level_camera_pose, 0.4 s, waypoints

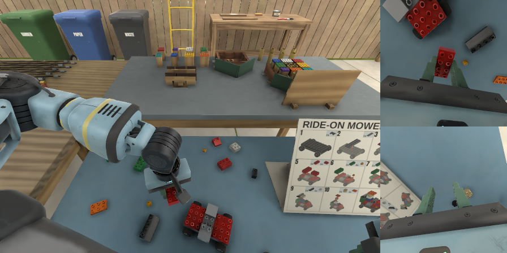R 346 436 47, 1 100 0, -37 0 -93, 41. L -57 484 229, 1 100 1, -95 1 -31, 31. Base. Head 20 43. Camera 1299, 0 68 73, 100 0 0
R586609262501600500463500407041 L486621307501600501405501469031 B500500500 E500500

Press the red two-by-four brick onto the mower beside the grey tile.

R586609262501600500463501407041 L505617293500600500405500531000 B501500500
